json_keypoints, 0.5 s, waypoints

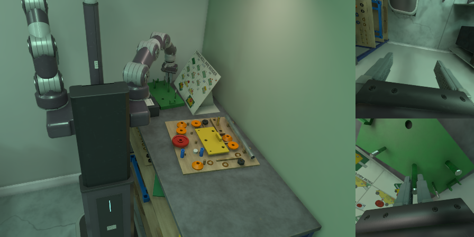R 522 -518 118, 8 -5 -100, 57 82 0, 15. L 387 208 367, 0 0 -100, 0 100 0, 94. Base. Camera -1170 86 1082, 75 -31 -58, -33 -94 8
{"right": {"points": [512.3, -511.9, 237.1, 511.6, -533.0, 117.7, 531.6, -503.9, 117.6]}, "left": {"points": [387.2, 207.5, 486.5, 386.9, 264.6, 366.6, 386.9, 150.6, 366.5]}, "base": [0.0, 0.0, 0.000]}

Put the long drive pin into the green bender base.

{"right": {"points": [511.3, -511.7, 218.8, 515.0, -527.0, 99.4, 526.4, -510.4, 99.3]}, "left": {"points": [387.2, 207.7, 486.4, 387.1, 264.7, 366.4, 387.1, 150.7, 366.4]}}
